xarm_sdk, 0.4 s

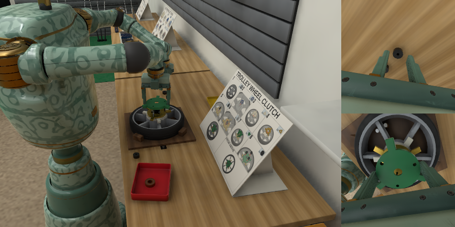R 377 119 122, -1 -1 -100, 100 -1 -1, 89. L 381 455 33, 1 -1 -100, 66 75 0, 38. Base. Camera 504 -908 679, -6 86 -51, 100 6 -1
right.set_servo_cartesian([377.4, 118.5, 121.9, -179.5, 0.4, 89.5])
right.set_gripper_position(687)
left.set_servo_cartesian([380.8, 454.7, 33.3, 179.9, 0.6, 138.3])
left.set_gripper_position(294)
base.move(0.0, 0.0, 0.0)

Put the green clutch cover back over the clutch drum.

right.set_servo_cartesian([376.0, 123.3, 111.5, -179.7, 0.0, 89.6])
right.set_gripper_position(611)
left.set_servo_cartesian([381.3, 453.5, 33.6, 179.8, 0.6, 138.2])
